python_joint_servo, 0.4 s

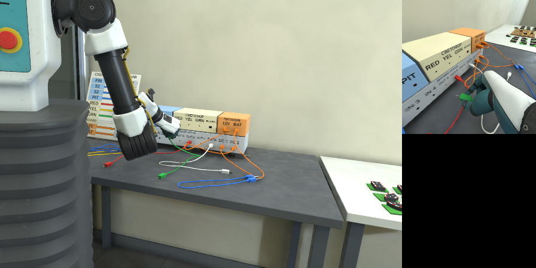R joints -3 18 102 -27 -78 118, 433 -445 105, 58 -10 -81, -18 -98 0, 4, tips 16 32 124, 16 58 126, 7 45 62, -10 43 56, -22 42 51. Torso joints 417. Base. Camera -746 -254 395, 94 -26 -23, -25 -97 6
arm.servo_j([-0.044, 0.319, 1.784, -0.474, -1.359, 2.065])
arm.gripper.move(0.004)
arm.move_thumb(0.016, 0.032, 0.124)
arm.move_index(0.016, 0.058, 0.126)
arm.move_middle(0.007, 0.045, 0.062)
arm.move_ring(-0.010, 0.043, 0.056)
arm.move_little(-0.022, 0.042, 0.051)
torso.move(0.417)
base.move(0.000, 0.000, 0.000)

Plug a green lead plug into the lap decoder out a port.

arm.servo_j([0.242, 0.227, 1.364, -0.635, -1.453, 2.297])
arm.gripper.move(0.000)
arm.move_thumb(0.017, 0.052, 0.117)
arm.move_index(0.019, 0.039, 0.118)
arm.move_middle(0.007, 0.045, 0.063)
arm.move_ring(-0.011, 0.043, 0.056)
arm.move_little(-0.021, 0.042, 0.051)
